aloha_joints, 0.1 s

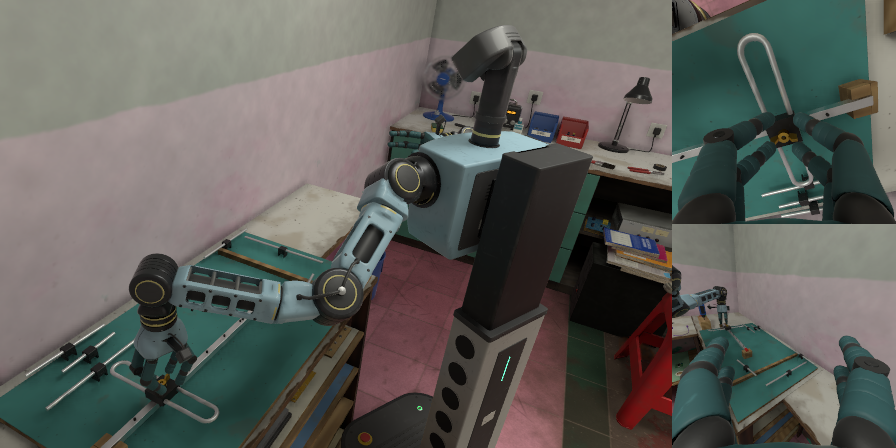R joints 4 50 -2 133 118 -51 34, 385 -79 369, 19 98 -7, 98 -18 12, 112, tips 19 -66 131, 19 66 131, -19 66 131, -19 -66 131. L joints -40 44 77 75 -130 102 40, 84 722 118, 0 0 -100, -20 98 0, 18, tips 19 17 131, 19 -17 131, -19 -17 131, -19 17 131. Torso joints 702. Base. Camera -584 862 804, 71 -53 -47, -56 -83 9
[-0.705, 0.767, 1.350, 1.309, -2.268, 1.787, 0.697, 0.16, 0.019, 0.017, 0.131, 0.019, -0.017, 0.131, -0.019, -0.017, 0.131, -0.019, 0.017, 0.131, 0.066, 0.880, -0.041, 2.325, 2.066, -0.884, 0.596, 1.00, 0.019, -0.066, 0.131, 0.019, 0.066, 0.131, -0.019, 0.066, 0.131, -0.019, -0.066, 0.131, 0.702, 0.000, 0.000, 0.000]

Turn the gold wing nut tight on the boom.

[-0.688, 0.741, 1.338, 1.358, -2.274, 1.806, 1.368, 0.16, 0.019, 0.017, 0.131, 0.019, -0.017, 0.131, -0.019, -0.017, 0.131, -0.019, 0.017, 0.131, 0.066, 0.879, -0.041, 2.325, 2.066, -0.884, 0.596, 1.00, 0.019, -0.066, 0.131, 0.019, 0.066, 0.131, -0.019, 0.066, 0.131, -0.019, -0.066, 0.131, 0.702, 0.000, 0.000, 0.000]
